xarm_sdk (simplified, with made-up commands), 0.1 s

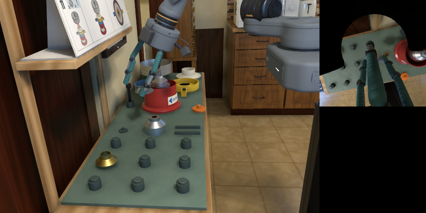R 560 91 158, 45 1 -90, 45 -87 22, 67. Camera 374 932 434, 14 -92 -38, -99 -12 -6
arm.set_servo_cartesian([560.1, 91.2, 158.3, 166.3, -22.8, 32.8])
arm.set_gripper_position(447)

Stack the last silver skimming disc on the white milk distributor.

arm.set_servo_cartesian([553.4, 37.1, 171.2, 166.2, -22.4, 32.6])
arm.set_gripper_position(369)
